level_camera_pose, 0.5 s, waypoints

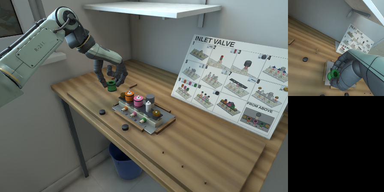R -134 310 623, -1 100 0, 93 1 37, 26, tips 19 33 149, 31 78 150, 8 78 150, -14 51 67. Base. Camera 448, -1 52 86, 100 2 0
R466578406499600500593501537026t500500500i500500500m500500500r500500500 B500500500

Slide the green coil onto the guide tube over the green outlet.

R500570383500600500593500537012t501510498i499494499m500496498r500499501
